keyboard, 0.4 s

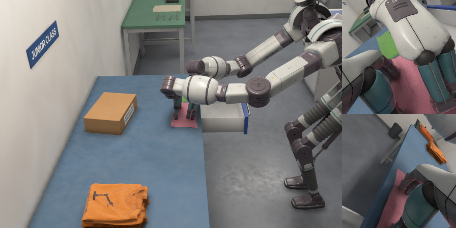R 74 1071 1835, -18 98 0, -10 -2 -100, 90, tips 21 3 153, 30 113 154, 5 113 155. L -7 1071 1844, 0 100 1, -10 1 -99, 90, tips 21 -3 153, 30 -113 155, 6 -113 154. Base. Camera 1892, -2 51 86, 100 4 0

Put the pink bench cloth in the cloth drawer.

R> x12 thumb 0 6 0 index 0 -6 0 middle 0 -6 0 L> f1 x11 thumb 1 -5 0 index 0 3 0 middle 0 5 0
